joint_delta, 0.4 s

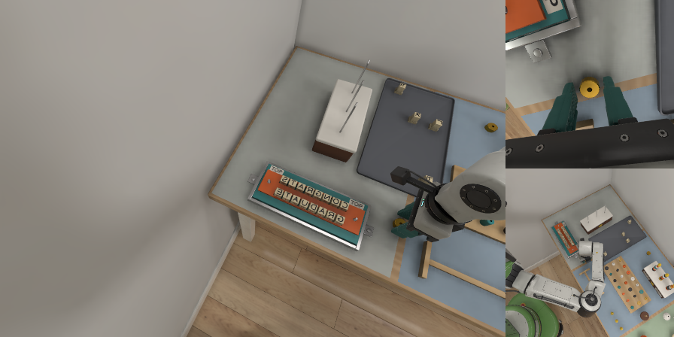R joints 71 79 -115 108 -109 71 -27, 684 -102 819, -1 0 -100, 93 -36 -1, 37. Torso joints 452. Base. Head 11 64. Camera 503 207 1351, 43 8 -90, 19 -98 0

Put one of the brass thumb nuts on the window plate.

R499497497498496497501497 B500500500 E501500
